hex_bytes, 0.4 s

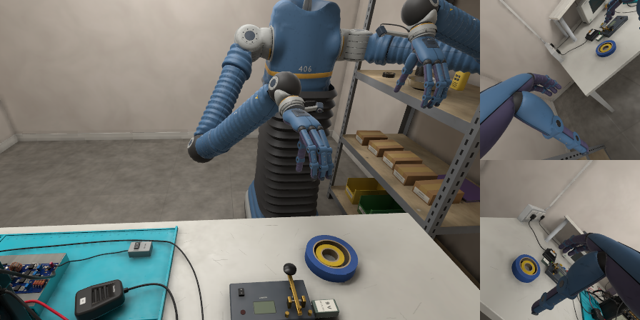R 173 332 544, 9 90 -43, 18 -44 -88, 116, tips 15 -26 139, 23 111 143, 6 111 142, -10 112 138. L 488 208 756, 0 100 0, -7 0 100, 116, tips 15 27 139, 23 -111 142, 6 -111 142, -10 -112 137. Camera 502, 1 49 87, 100 -2 0

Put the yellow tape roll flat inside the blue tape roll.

done
